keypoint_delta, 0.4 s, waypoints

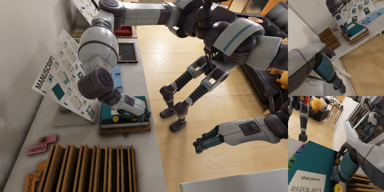R 0 533 304, 4 100 -1, 99 -4 -12, 18, tips 24 30 133, 26 83 134, 9 55 82. L 298 457 174, 0 100 0, 99 0 12, 119, tips 22 14 152, 30 -130 154, 6 -130 154. Base. Camera 614, 6 77 64, 100 -8 0

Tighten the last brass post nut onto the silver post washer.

R504499498509500481483501536t500501500i500501501m500500509 L501500500499501500499500500 B500500500
